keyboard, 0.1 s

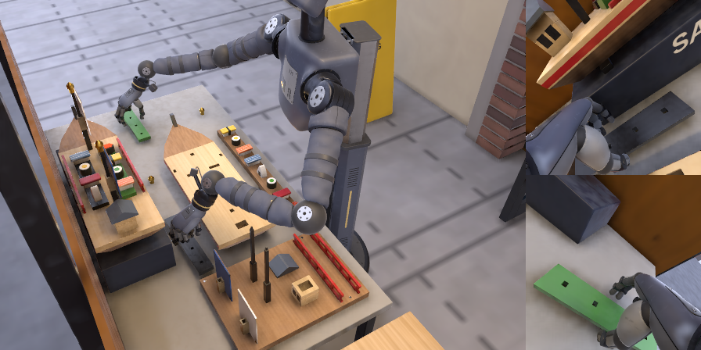R -555 1191 1669, 0 100 0, -86 0 -51, 62, tips 15 8 124, 24 86 126, 6 85 125, -10 40 66, -21 39 60. L -256 1180 1018, 0 100 0, 85 0 52, 39, tips 15 -9 125, 15 -84 126, 7 -43 74, -10 -41 66, -21 -39 60. Base. Camera 1205, -1 67 74, 100 1 0

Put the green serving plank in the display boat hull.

R> a1 f4
